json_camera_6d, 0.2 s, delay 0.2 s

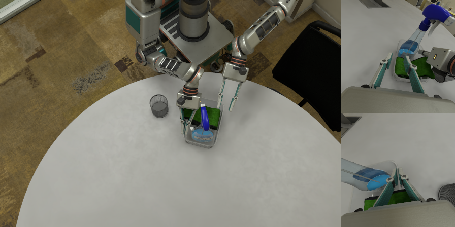R 64 76 1437, -10 91 39, -96 -19 20, 4. L 236 -35 1394, -24 94 24, -96 -26 4, 40. Camera 1452, -4 -33 -94
{"right": {"position": [0.064, 0.076, 1.437], "rotation": [-0.262, 0.357, -0.897, -0.960, -0.192, 0.203], "gripper": 0.004}, "left": {"position": [0.236, -0.035, 1.394], "rotation": [-0.102, 0.221, -0.970, -0.965, -0.260, 0.042], "gripper": 0.040}}

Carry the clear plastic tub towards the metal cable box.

{"right": {"position": [0.032, 0.147, 1.415], "rotation": [-0.185, 0.377, -0.907, -0.983, -0.085, 0.165], "gripper": 0.000}, "left": {"position": [0.254, -0.102, 1.381], "rotation": [-0.102, 0.223, -0.970, -0.964, -0.261, 0.041], "gripper": 0.076}}
